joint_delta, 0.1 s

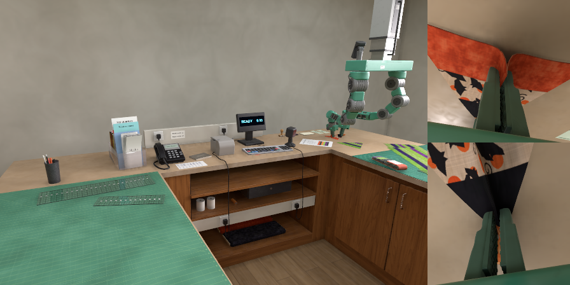R joints -4 -25 53 60 158 106 62, 419 -154 -2, 1 21 -98, 100 -2 0, 6. L joints -28 -1 25 67 158 104 84, 421 -40 -2, 0 -21 -98, 100 -2 0, 2. Torso joints 492. Base. Camera -1545 2276 688, 87 -43 -26, -44 -90 0

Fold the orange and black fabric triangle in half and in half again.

R493517518492463541493499 L500525516485460550482498
